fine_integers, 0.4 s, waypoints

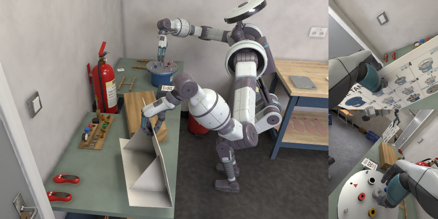R 664 -143 218, 2 3 -100, -6 100 3, 45, tips 21 25 153, 30 90 154, 6 91 155. L 457 846 312, 4 3 -100, -88 -48 -5, 0, tips 22 -45 153, 31 -62 155, 5 -64 154. Base. Camera 214 1681 1006, 19 -81 -56, -97 -24 3
66411,-14325,21815,-940,31148,528,4519,2115,2515,15326,2960,9047,15437,604,9101,15450,45691,84589,31154,-26633,15791,-349,0,2179,-4487,15301,3078,-6250,15467,504,-6367,15419,0,0,0

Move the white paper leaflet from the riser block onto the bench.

66404,-14370,21824,-941,31147,530,4490,2085,2477,15329,2977,9126,15434,608,9109,15446,45658,84618,29553,-26609,15783,-341,0,2381,-6409,14618,2927,-4967,14934,587,-5720,15083,-2,6,0
